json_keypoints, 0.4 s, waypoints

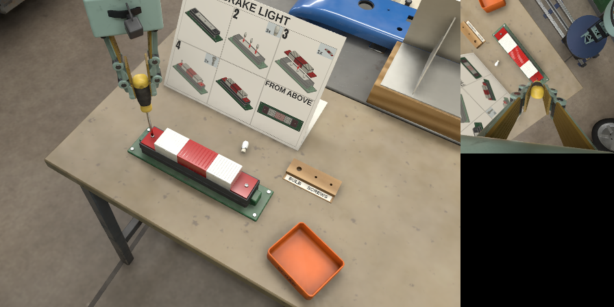R 721 -63 238, 0 -1 -100, -69 73 0, 30. Camera 286 -509 890, 49 26 -83, 51 -86 3
{"arm": {"points": [721.2, -62.6, 357.8, 738.0, -81.6, 237.8, 703.3, -45.0, 237.8]}}

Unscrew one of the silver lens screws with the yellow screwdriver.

{"arm": {"points": [720.6, -63.3, 356.7, 742.0, -66.6, 236.8, 700.0, -60.6, 236.6]}}
